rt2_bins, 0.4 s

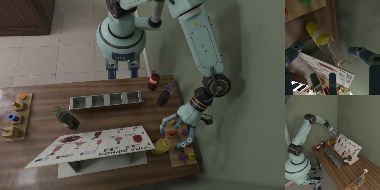R 610 165 229, 45 -45 -77, 54 -55 64, 93, tips 0 -73 147, 39 22 146, -39 23 147. Base. Camera 709 -30 811, -43 14 -89, 12 99 10

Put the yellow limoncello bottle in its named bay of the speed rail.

0 143 111 86 128 128 128 89 128 128 128 128 128 128 128 128 128 128 128 128
